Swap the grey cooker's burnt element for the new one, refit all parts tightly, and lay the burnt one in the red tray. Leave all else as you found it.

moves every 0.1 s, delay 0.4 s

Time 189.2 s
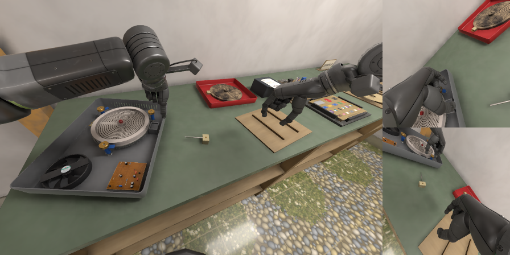C545 R571563330500600500425500566026t515516624i515572625m506543575r490540566l478539559e633548260 L481570343501600496518496402032t515486625i515421626m506457574r490460566l479461560e420530277 E488528

R499498499t500501500i499500500m500501501r500501500l501500500 L540515485501506500500m500500501r500500501l500500501e529507506
Rt500502500i500499500 L524525491e517512505
Ri500503501r500500501 L510531495500501499500
L502527498
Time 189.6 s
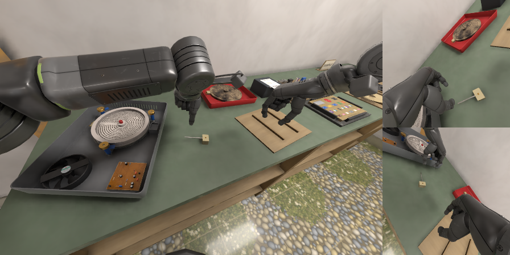C545 R571563330500600500425500566021t515520624i515570625m506543574r490540566l478539559e633548260 L508570334500600499504499400021t515479624i516429625m506457574r490460565l479461559e435528281 E488528

L499515499
hold
hold
hold
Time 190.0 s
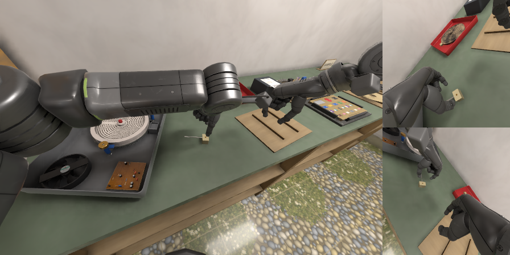C545 R571562330500600500425500566018t515523624i515569625m506544574r490540566l479539559e633548260 L520579330499600500499500400026t515482625i515425626m506457575r490460566l478461560e443531283 E488528

hold
hold
L499507499
L499515500
